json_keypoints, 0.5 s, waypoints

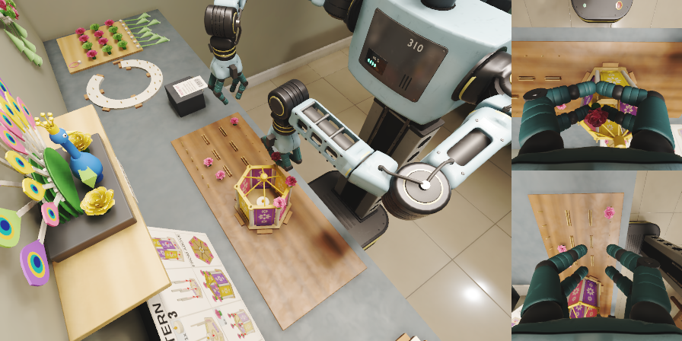R 423 -287 210, 0 0 -100, -100 1 0, 25, tips 19 -20 131, 19 21 131, -19 21 131, -19 -21 131. L 403 -35 151, 0 0 -100, 0 100 0, 0, tips 19 5 109, 19 -8 109, -19 -14 109, -19 13 109. Base. Camera 709 322 789, -30 -47 -83, -85 53 0
{"right": {"points": [422.8, -286.9, 330.0, 445.8, -287.1, 210.1, 400.7, -286.7, 209.9], "thumb": [18.6, -20.3, 130.7], "index": [18.6, 21.0, 131.4], "middle": [-18.6, 20.8, 131.4], "ring": [-18.6, -21.4, 131.5]}, "left": {"points": [402.8, -35.2, 270.6, 402.9, -25.2, 150.6, 402.8, -45.2, 150.6], "thumb": [18.6, 5.4, 109.0], "index": [18.6, -7.8, 108.9], "middle": [-18.6, -13.6, 108.7], "ring": [-18.6, 12.9, 108.9]}, "base": [0.0, 0.0, 0.000]}

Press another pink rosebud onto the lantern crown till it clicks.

{"right": {"points": [423.1, -286.5, 330.0, 446.3, -286.8, 210.0, 400.8, -286.4, 209.9], "thumb": [18.6, -20.4, 130.7], "index": [18.6, 21.1, 131.3], "middle": [-18.6, 21.5, 131.7], "ring": [-18.6, -22.2, 131.7]}, "left": {"points": [398.1, -36.2, 257.5, 405.3, -22.8, 138.0, 405.2, -43.0, 137.5], "thumb": [18.6, 5.4, 107.8], "index": [18.6, -6.5, 107.8], "middle": [-18.6, -11.2, 107.2], "ring": [-18.6, 10.6, 107.4]}}
